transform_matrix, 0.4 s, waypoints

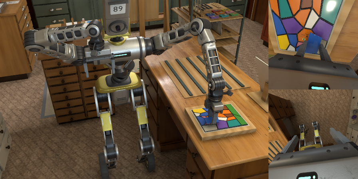R 318 -126 352, 0 0 -100, 0 -100 0, 110. L 444 400 63, -1 0 -100, 100 -9 -1, 42. Base. Camera 1397 -177 931, -83 16 -54, 22 98 -5
right matrix: 1.000 0.000 0.000 0.318 0.000 -1.000 0.000 -0.126 0.000 0.000 -1.000 0.352; gripper: 0.110
left matrix: 0.094 0.996 -0.011 0.444 0.996 -0.094 0.003 0.400 0.002 -0.011 -1.000 0.063; gripper: 0.042
base: 0.000 0.000 0.000

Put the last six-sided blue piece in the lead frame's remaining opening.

left matrix: 0.042 0.999 -0.002 0.472 0.999 -0.042 -0.001 0.379 -0.001 -0.002 -1.000 0.054; gripper: 0.038
